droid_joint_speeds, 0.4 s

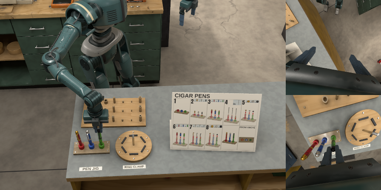R joints 71 75 -75 69 -95 84 -133, 445 -582 150, 3 -3 -100, 80 60 1, 13. L joints 120 32 -101 87 -65 97 -126, 479 149 375, 0 0 -100, 0 100 0, 110. Torso joints 492. Base. Camera 1190 -1234 1441, -40 54 -74, 81 58 -1

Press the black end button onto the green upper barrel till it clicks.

[0.02, -0.07, 0.01, -0.17, 0.04, 0.06, -0.10, 0.78, 0.00, 0.00, 0.00, 0.00, 0.00, 0.00, 0.00, 0.00, 0.001, 0.000, 0.000, 0.000]
